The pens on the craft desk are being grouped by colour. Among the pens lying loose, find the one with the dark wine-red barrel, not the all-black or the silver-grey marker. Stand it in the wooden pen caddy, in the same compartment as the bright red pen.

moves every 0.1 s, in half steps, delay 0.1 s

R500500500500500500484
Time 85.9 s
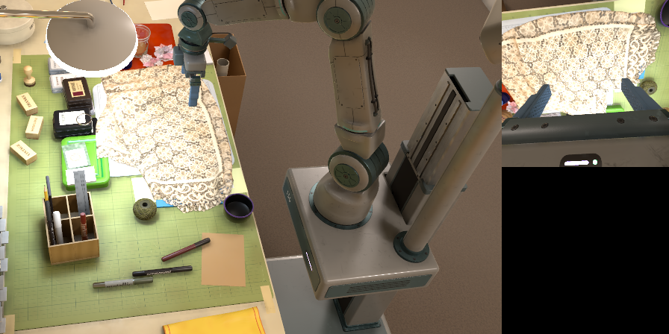C548 R502767548500600500522500402110e575672514

R506504486501500497500
R514510466503498496482
R520516440503496494500
R525522419503494489484
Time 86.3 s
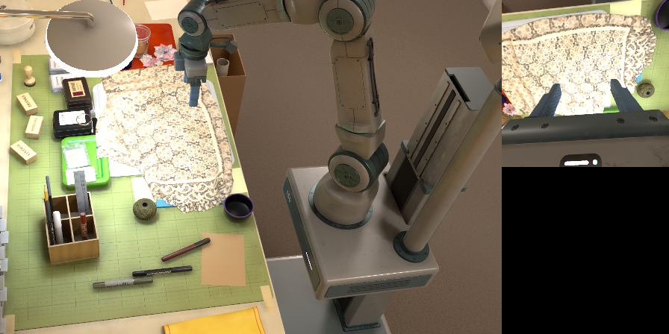C548 R504768543502600501523501403077e575671513

R526524407504492487500
R523522402504492487483
R520520399506492486500
R511520397506492486500
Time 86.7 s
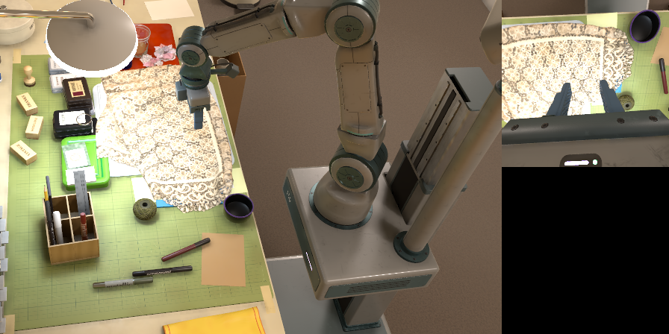C548 R509773524511599505528502404044e577670507

R505518398507490483500
R500518396507490483500
R495520399506490481500
R488520400506490481500
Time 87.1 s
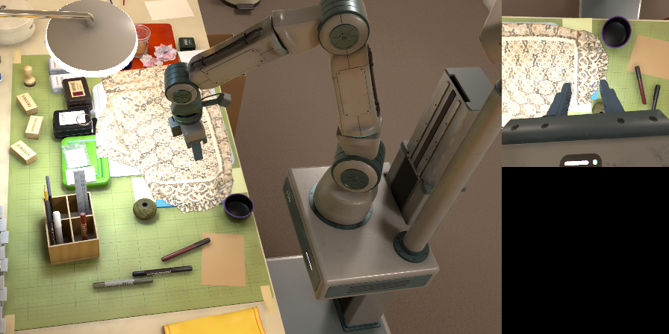C548 R509777502522597511535503406044e571671502

R483524403506490481500
R480530402506490481500
R479538407508490480500
R479546412509488482500
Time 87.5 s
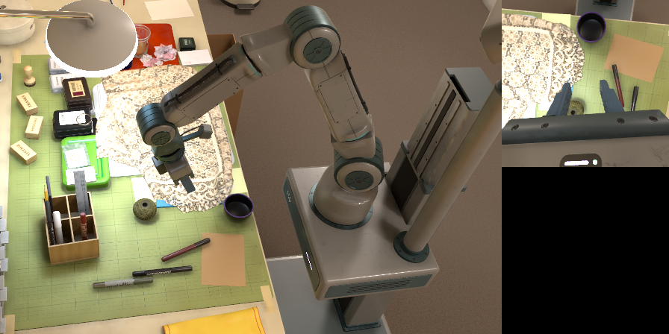C548 R506783481534592518542502409044e557678496

R480556418507488483500e417564462
R484564422507490483500
R488568434505492484500
R493566443504494487500
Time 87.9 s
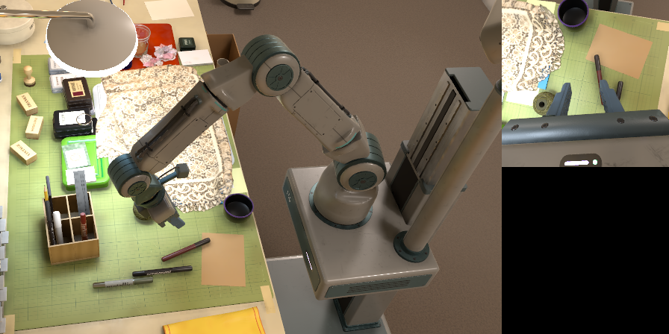C548 R502795465544586527549501413044e539691487

R497554459503494492500
R497540472502496495500
R499522485501498497500
R499510494
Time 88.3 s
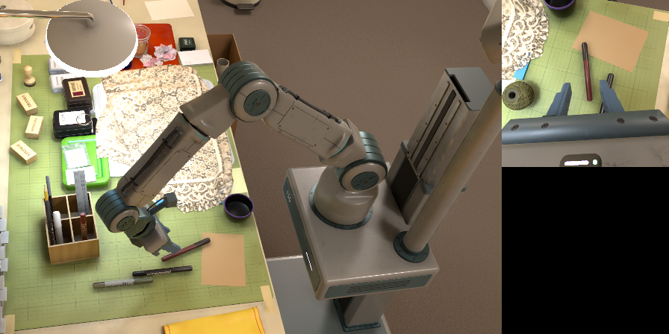C548 R501805456549582530552500415044e530703480

hold
hold
R500502500500500500482
R502522499500498500500
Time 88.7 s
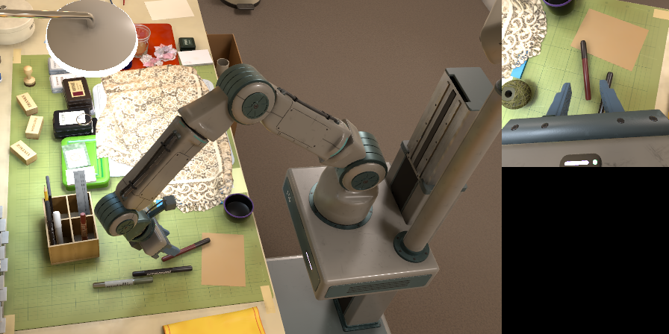C548 R501806456549582530553500415044e529704479

R502542499
R502552499500498500500
R502548499
R500536500
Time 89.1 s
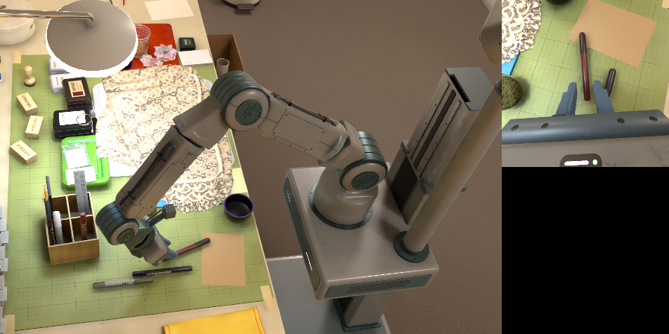C548 R501813456548582531554500416026e527708478

R500524500
hold
hold
hold
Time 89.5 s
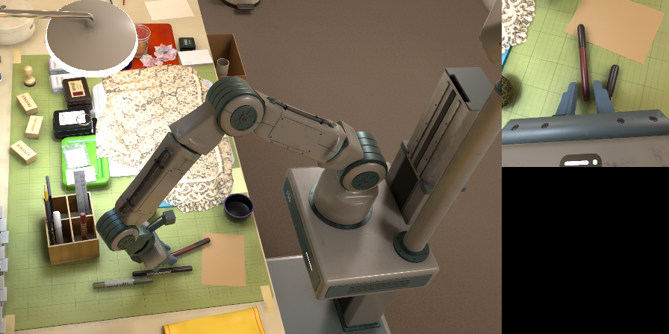C548 R501819456548582531554500416026e525711477

R500500500500500500474
hold
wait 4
R499484503497500506500
R497466504492502515500
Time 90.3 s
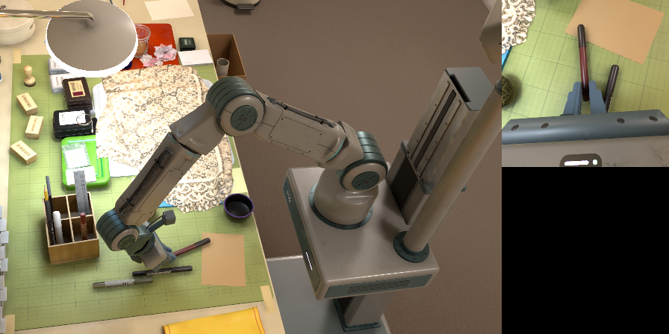C548 R501819456548582531554500416011e525711477

R494446505488506524500
R489434508486508530500
R485428510484508533500
R482430509484506533500
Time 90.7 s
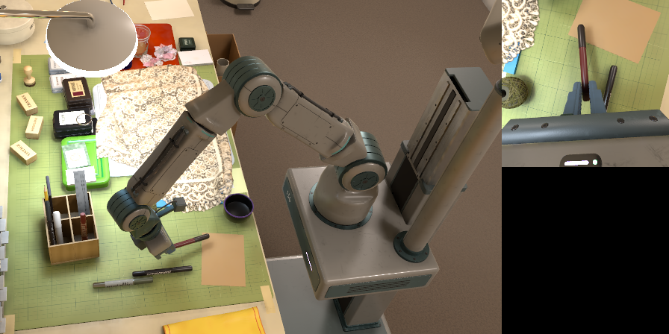C548 R500809457535591523551502414011e534698482

R479434511484506533500
R474438511484508533500
R473440514485508535500
R471442513485508535500
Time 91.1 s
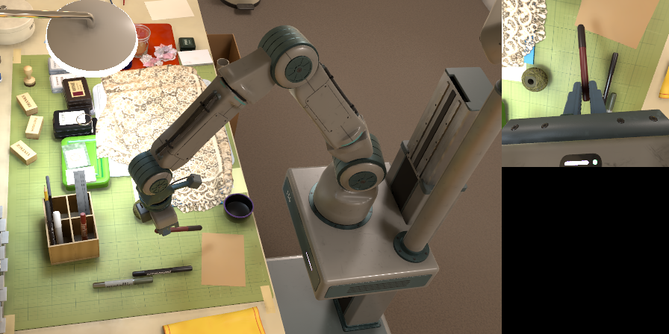C548 R496796459516598512547503412011e549683489

R469446514484506533500
R470450516484506533500
R470454516484508533500
R470456516485508535500
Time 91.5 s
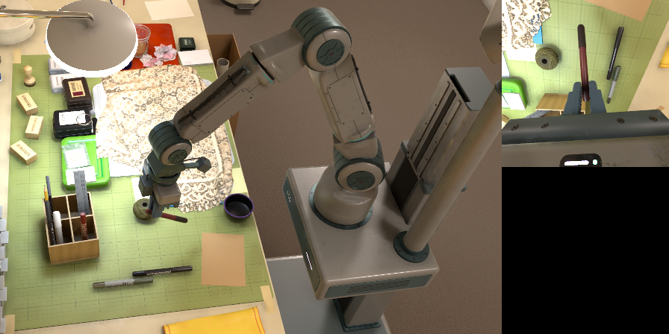C548 R489783462488599499540504408011e562675493

R470460516485508535500
R470464516485508535500
R473468517484506533500
R474472518484506533500
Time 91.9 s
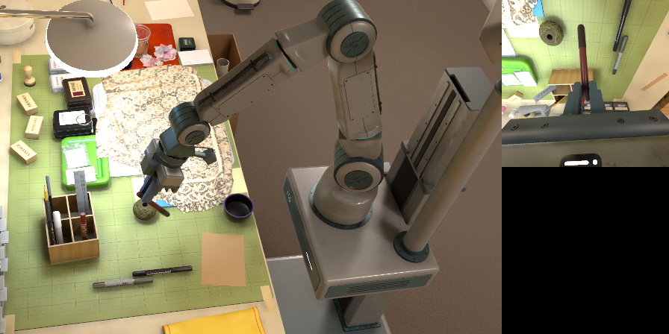C548 R483775465463592489534502406011e573670495

R475476517483508536500
R479480516483508536500
R482484516485508535500
R485488519484508533500
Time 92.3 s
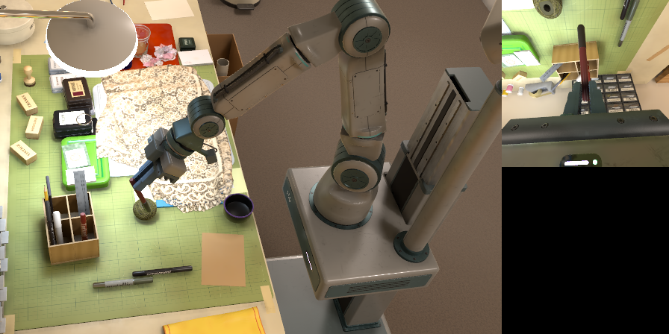C548 R478770468443580482529499404011e579669498

R488492515484506533500
R492494515484506533500
R497498511487504527500
R499500507491504518500
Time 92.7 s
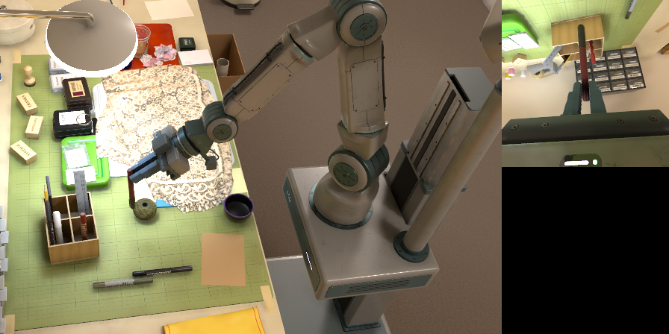C548 R475768473423559477525494403011e578670507

R500500504496502509500
hold
R500500500
hold
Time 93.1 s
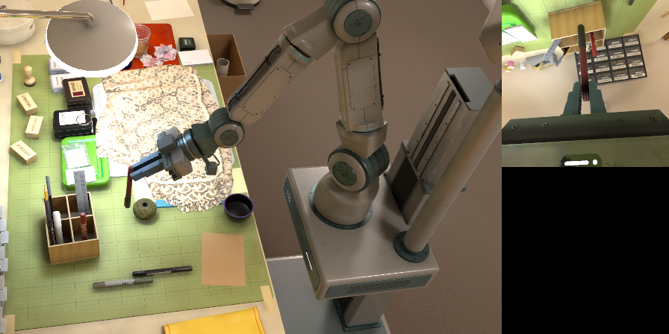C548 R475768474418551476524492403011e577670510

R496500497
R478500493
R460500487499500503500
R445500481
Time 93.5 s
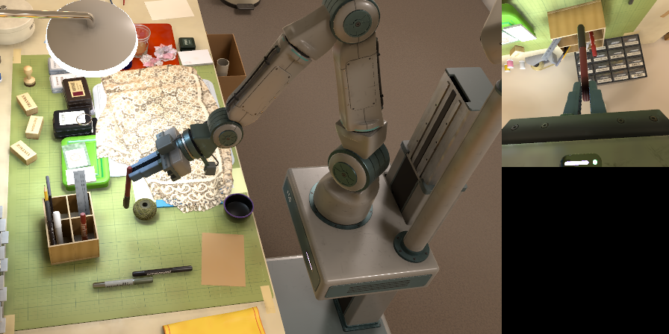C548 R474768473418552476524492403011e575671510

R444500480499500503500
R444502480497500504500
R445506481498500505500
R455520487497500508500
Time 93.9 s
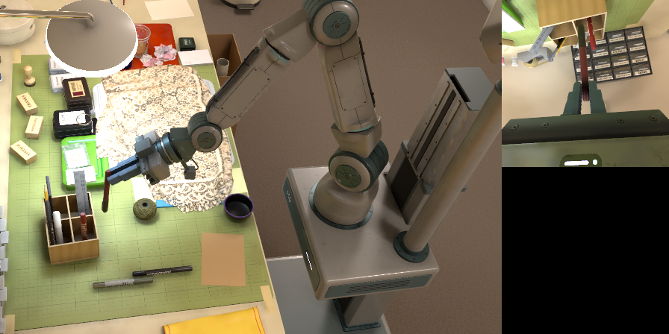C548 R462768469417550475524492403011e565675511

R470536491497502508500
R485548497
R494556497
R497558499
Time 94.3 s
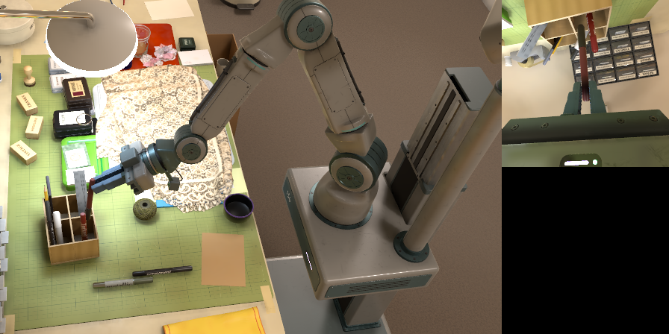C548 R455775467414545475524492403011e554681513

R497560499
R497554499
R497548499
R498536501
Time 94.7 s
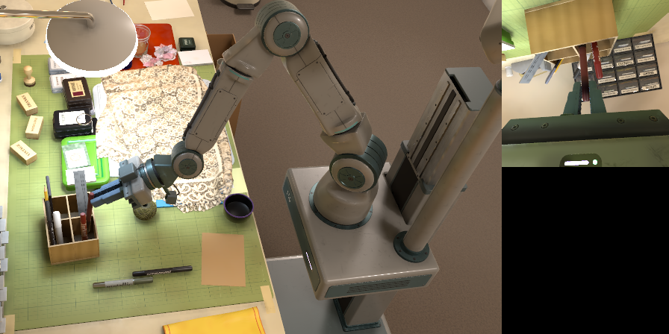C548 R455786466414545475524492403011e545689515

R500524500
hold
R500502500
hold
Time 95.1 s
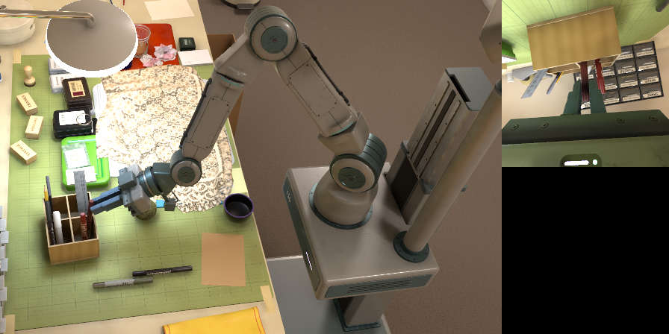C548 R454793466414545475524492403011e540693515

hold
R500500500500500500515
hold
hold
hold
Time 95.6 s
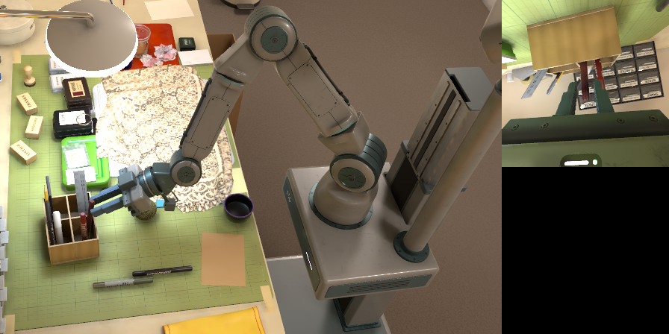C548 R454793466414545475524492403026e540693515

R508496503
R519490506
R532476510
R548460513
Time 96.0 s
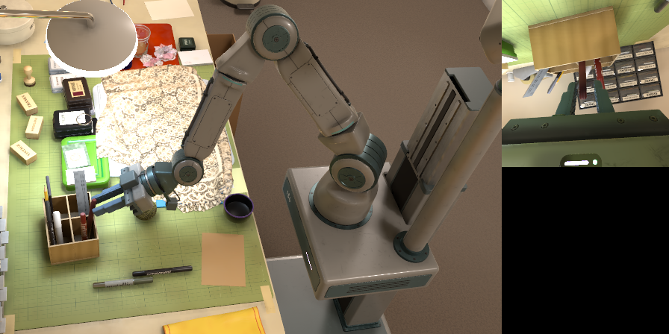C548 R456792467414545475524492403026e542692516

R558444517500498500540
R561434518500498500540
R551440516500500500540
R537452510500500500540
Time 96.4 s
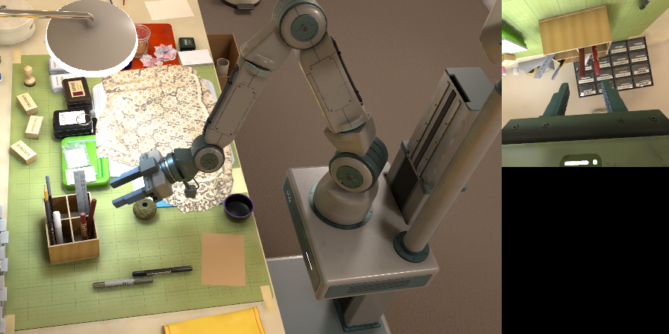C548 R467781470415545474524492403065e556681515

R519470506500500500535
R508486503
hold
hold
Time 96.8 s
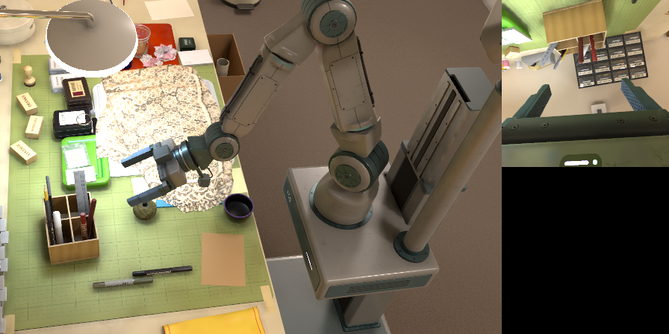C548 R472774472415545475524492403110e566675512

hold
hold
hold
hold
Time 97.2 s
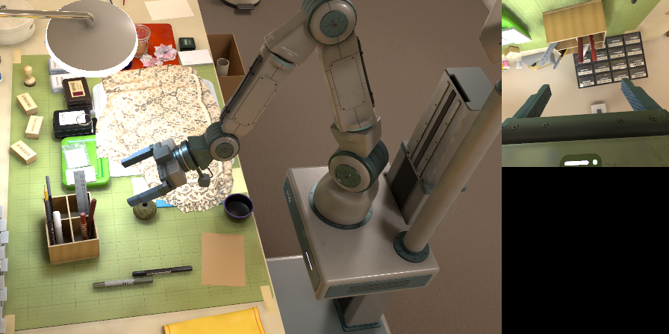C548 R472774472415545475524492403110e566675512

hold
hold
hold
hold
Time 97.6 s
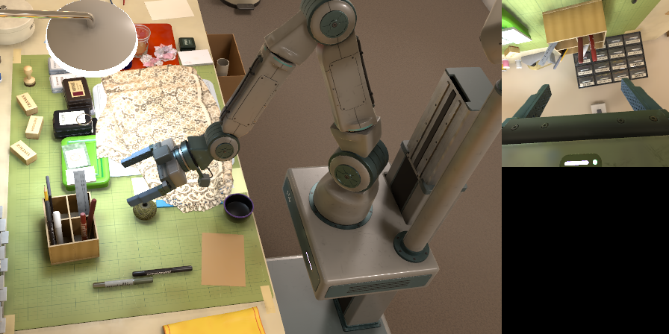C548 R472774472415545475524492403110e566675512

done
